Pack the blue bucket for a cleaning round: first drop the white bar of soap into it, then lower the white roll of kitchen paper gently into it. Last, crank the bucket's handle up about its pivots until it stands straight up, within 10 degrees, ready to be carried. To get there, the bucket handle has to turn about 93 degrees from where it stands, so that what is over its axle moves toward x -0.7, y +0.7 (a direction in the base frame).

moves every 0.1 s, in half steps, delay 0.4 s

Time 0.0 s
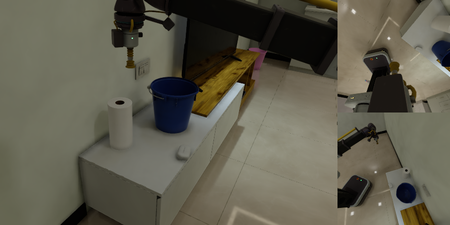C530 R480562406500600500463500593040e504518399

hold
R503504504
R506512510
R513526523500502500500
R521542538500504500500
R529560552500504500500
R533570561500506500500
R537576567500506500500
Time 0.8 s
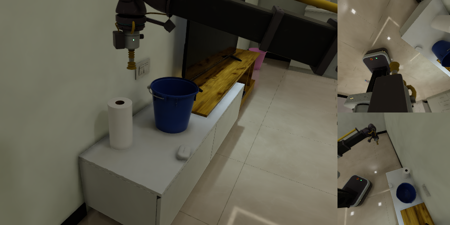C530 R481563407500600500463500593040e504519400

R538578570500506500500
R538580570500506500500
R537578567500506500500
R539578568502506501500
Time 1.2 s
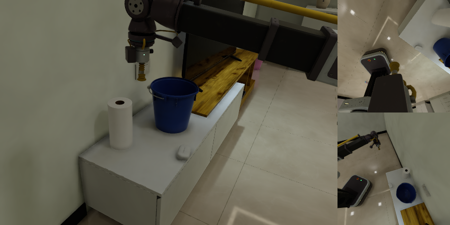C530 R487576419500600500466500594040e510530409

R539578568502506501500
R539578568500504500500
R537576567501504498500
R536576569501506498500
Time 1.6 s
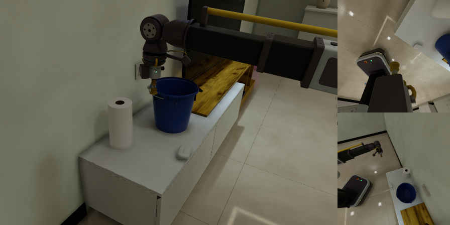C530 R495593433500600499470501596040e517544421

R536578569500506500500
R537578567500506500500
R539578568500506500500
R539578568502506501500
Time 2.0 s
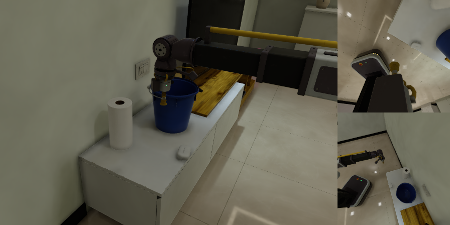C530 R505612450500600500475500597040e526562437

R538578570502506501500
R537578567500506500500
R537578567500506500500
R539578568501506498500
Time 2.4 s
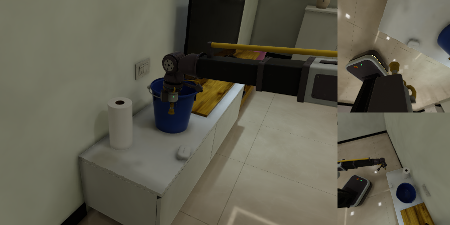C530 R512626462500600499478500598040e531573446

R538576570501506498500
R535578566500506500500
R534584563500506500500
R530590554
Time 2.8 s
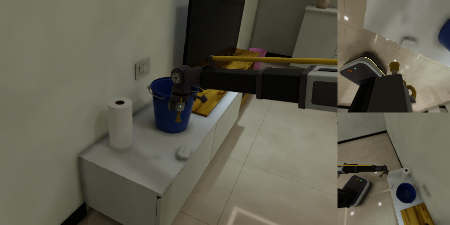C530 R520643477500600500482500598040e537588459

R526594545500504500500
R519594533502506501500
R510584519
R505564507501502498500
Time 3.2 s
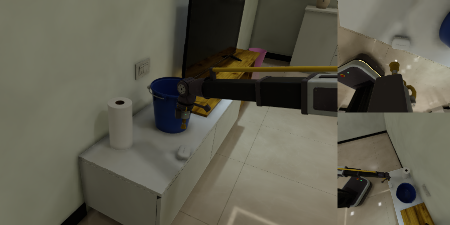C530 R527661491500600500487500599040e543603472

R503542504
R500522500
R500508500
hold
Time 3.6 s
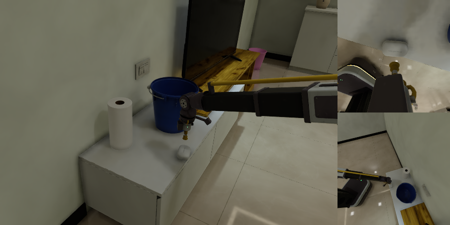C530 R531679497500600500490500599040e546620479

hold
R500502500
R500508500
R499516502500500500460
R497530501
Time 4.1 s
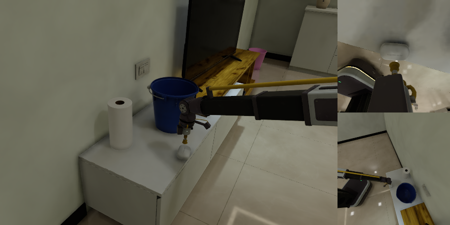C530 R531684497500600500490500599040e546625480

R496542503
R496540503
R497530501
R500522500
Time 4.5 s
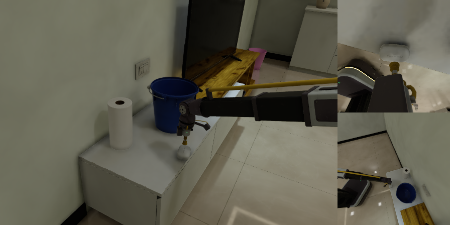C530 R531687497500600500490500599040e546629480

R500516500
R499512502
R500512500
R500512500
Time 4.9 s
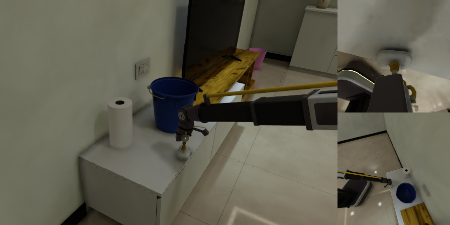C530 R530694497500600500490500599000e545634480

hold
hold
R500500500
R500486500
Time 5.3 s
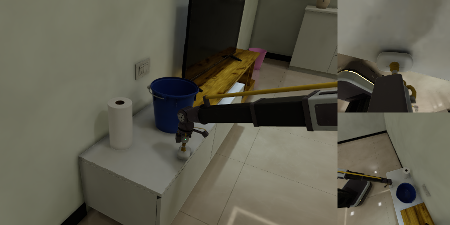C530 R530695497500600500490500599000e545636481

R499458502
R499432502
R500412504501502503500
R498400508
R497394510500502504500
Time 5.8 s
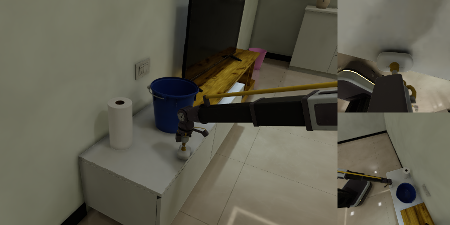C530 R530693497500600500490500599000e545635481

R495394513
R497394514501500503500
R496394516501500503500
R495394522502502505500
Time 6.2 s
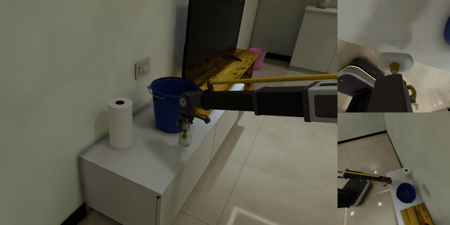C530 R529674499499600501491499600000e546620481

R490400531
R486410547501502503500
R481422565500500504500
R477442583502500505500
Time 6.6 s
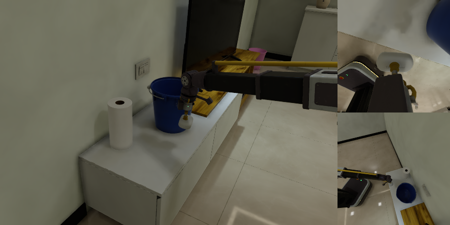C530 R529649503496600501492498600000e547595484

R474460595
R472478600501502503500
R471490602501502503500
R472496605501502503500
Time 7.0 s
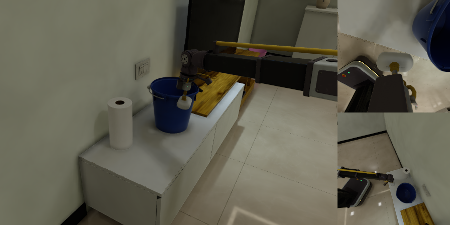C530 R526634513493600501492498600000e545583491

R472500605501500503500
R472500605501500503500
R472500600501502503500
R475500591501502503500
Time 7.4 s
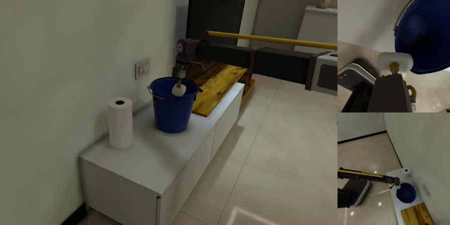C530 R520629534491600502494497600000e540578511

R479500575
R486498552502500501500
R493500530502500501500
R497498514
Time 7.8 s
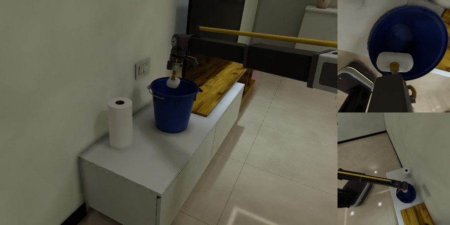C530 R514629556489599503495497600000e534578532

hold
hold
hold
R498510499
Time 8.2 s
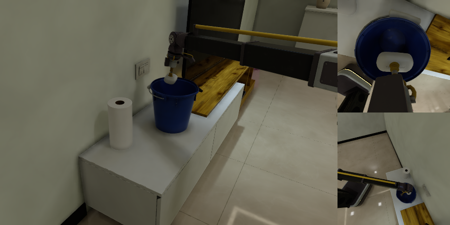C530 R511630566488599503495496600000e531579543

R496524498
R494544499
R493564501
R490582502
R488592501
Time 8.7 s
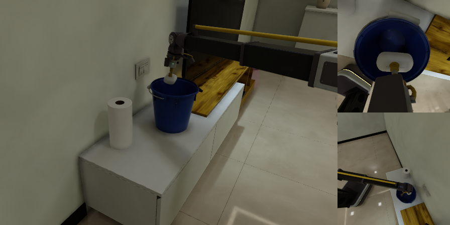C530 R511631566488599503495496600000e530579544

R488600501500498500500
R489600503
R486600504
R486598504
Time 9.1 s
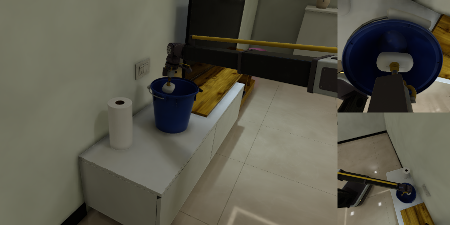C530 R509646566488599503495496600000e529591544

R486594504
R489588503
R492570502
R493552501
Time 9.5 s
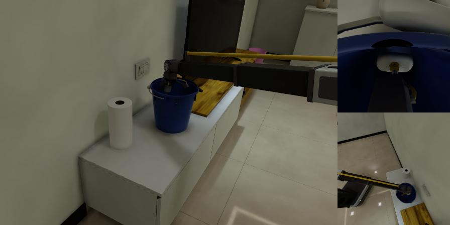C530 R506667567488599503494496600000e526610545

R496536500
R496530500
R497524501
R497520501500500500530
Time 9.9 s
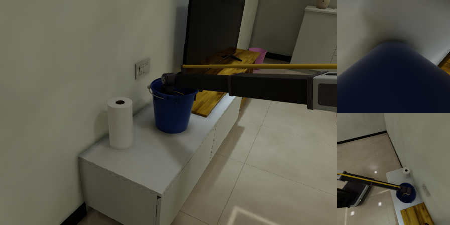C530 R504685568488599503494496600000e523629546

R497512501
hold
hold
hold
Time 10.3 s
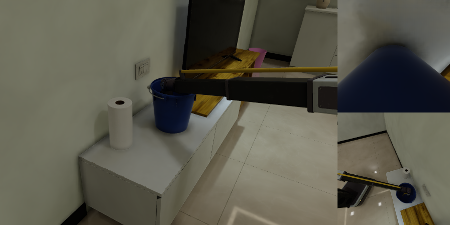C530 R503691568488599503494496600000e523635547

hold
R503488499
R504476500
R507452499
R508432498
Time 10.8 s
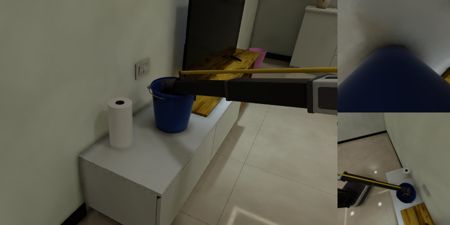C530 R503691568488599503494496600040e522635547

R512410495499500497500
R514398496
R515390497
R516392495
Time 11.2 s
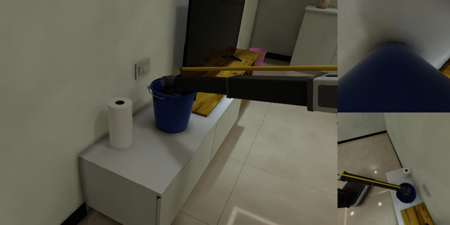C530 R504684568488599503494496600040e523631547

R511392492499500497500
R504390484
R489398469499500497500
R474410455497500496500
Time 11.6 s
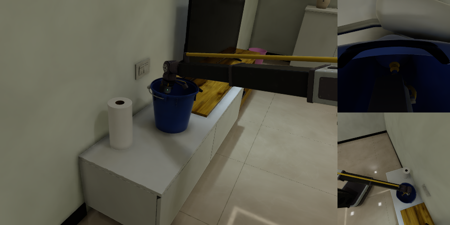C530 R507663567490599503494496600040e525612545

R455430440498500495500
R441452428498500495500
R430474422
R427492420499500497500
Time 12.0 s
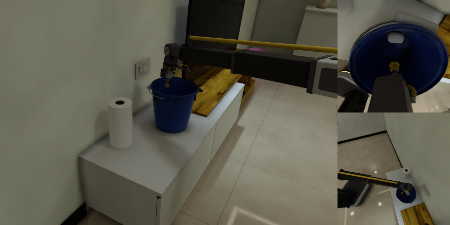C530 R506639561492600502494497600040e524587539

R425502419498500495500
R425504419
R426506422499500497500
R428506423499500497500
